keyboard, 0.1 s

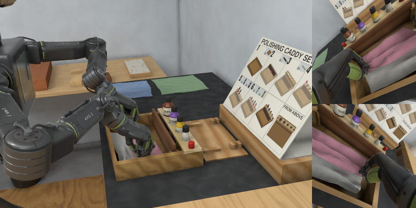R -80 547 900, -2 100 5, 97 1 25, 0, tips 12 46 121, 22 45 124, 6 60 123, -10 43 56, -22 42 50. L -130 543 1098, 1 100 -5, -97 0 -23, 0, tips 15 -37 123, 25 -48 125, 5 -55 123, -10 -43 56, -22 -42 51. Base. Camera 591, -2 39 92, 100 5 0

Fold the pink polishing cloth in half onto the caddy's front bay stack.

R> a2 f2 s1 L> a1 f1
